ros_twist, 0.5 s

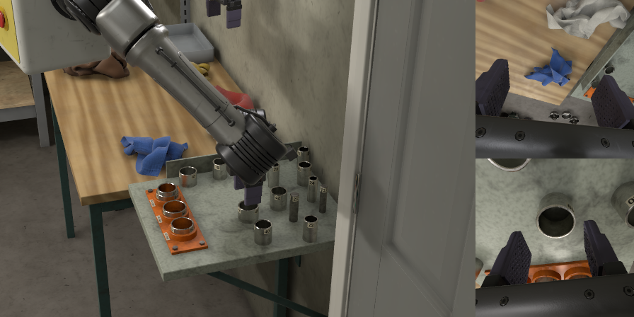R 376 -194 75, 0 0 -100, -20 -98 0, 61. L 563 239 329, 0 0 -100, 0 -100 0, 94. Camera -450 -1513 1057, 45 74 -50, 86 -51 1

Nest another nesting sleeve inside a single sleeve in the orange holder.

right_twist: {linear: {x: 0.005, y: -0.003, z: -0.016}, angular: {x: 0.00, y: 0.00, z: 0.00}}
right_gripper: {position: 0.061}
left_twist: {linear: {x: 0.000, y: 0.000, z: 0.000}, angular: {x: 0.00, y: 0.00, z: 0.00}}
left_gripper: {position: 0.094}
